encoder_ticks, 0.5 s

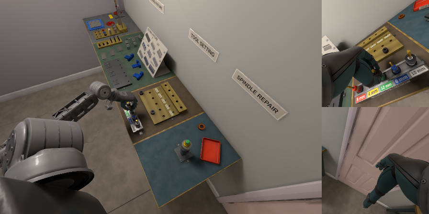R joints -1 70 49 135 85 -107 31, 344 -400 484, 0 0 -100, 100 0 0, 96, tips 15 -12 123, 21 106 124, 4 106 125, -13 107 122. L joints -48 23 49 117 63 -57 -28, 247 562 81, 0 0 -100, -100 -5 0, 19, tips 15 -29 124, 24 -63 125, 6 -62 125, -10 -43 56. Torso joints 688. Base. Head 63 56. Camera 192 64 782, 25 50 -83, 89 -45 0
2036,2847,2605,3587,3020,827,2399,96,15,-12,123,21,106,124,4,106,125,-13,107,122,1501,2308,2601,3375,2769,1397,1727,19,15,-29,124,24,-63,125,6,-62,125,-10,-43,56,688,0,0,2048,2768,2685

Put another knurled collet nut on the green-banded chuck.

2036,2847,2605,3587,3020,827,2399,96,15,-12,123,21,106,124,4,106,125,-13,107,122,1508,2305,2584,3356,2764,1413,1714,4,16,-42,120,23,-56,123,6,-55,122,-10,-43,56,689,0,0,2048,2767,2684
